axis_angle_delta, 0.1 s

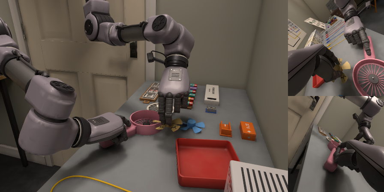R 424 6 7, -3 45 -89, 2 89 45, 0, tips 32 79 91, 26 110 121, 5 41 64, -11 38 58, -27 36 54. L 511 117 72, 3 -2 -100, -50 87 -3, 18, tips 14 -29 124, 22 -61 125, 5 -62 125, -12 -42 56, -28 -39 52. Base. Camera 807 -284 343, -64 67 -38, 73 69 0

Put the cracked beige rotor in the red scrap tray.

right position: -0.1 -0.1 -0.8; rotation: -0.92 -0.37 -0.10 0.5; thumb: -0.1 -1.2 1.2; index: 0.0 -0.2 0.0; middle: 0.0 0.0 0.0; ring: 0.0 0.0 0.0; little: 0.0 0.0 0.0
left position: 5.1 -0.9 0.0; rotation: -0.07 -0.21 0.98 7.2; gripper: 0.3; thumb: 0.4 -2.9 -1.1; index: -0.1 1.5 -0.6; middle: 0.0 1.3 -0.6; ring: 0.0 0.0 0.0; little: 0.0 0.0 0.0
base: 0.0 0.0 0.0
